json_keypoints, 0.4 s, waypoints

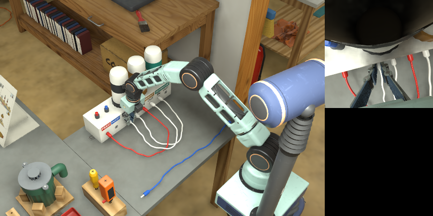R 676 79 57, 21 0 -98, 0 -100 0, 14. Base. Camera -287 819 1422, 49 -48 -73, -71 -71 0
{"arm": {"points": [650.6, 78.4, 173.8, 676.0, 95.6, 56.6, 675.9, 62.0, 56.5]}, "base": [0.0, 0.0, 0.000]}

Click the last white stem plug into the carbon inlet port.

{"arm": {"points": [649.1, 78.6, 174.8, 674.6, 106.4, 57.6, 674.4, 51.6, 57.4]}, "base": [-0.4, 0.0, 0.000]}
